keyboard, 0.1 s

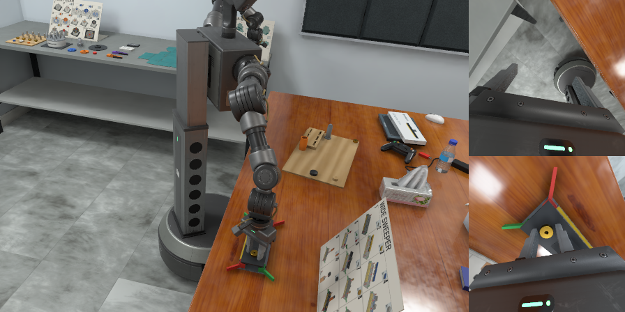R 133 925 909, 0 100 0, -74 0 67, 34. L 159 783 2278, 0 100 0, 37 0 -93, 110. Base. Camera 975, 4 53 85, 100 -7 0

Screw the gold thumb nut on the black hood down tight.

R> q12
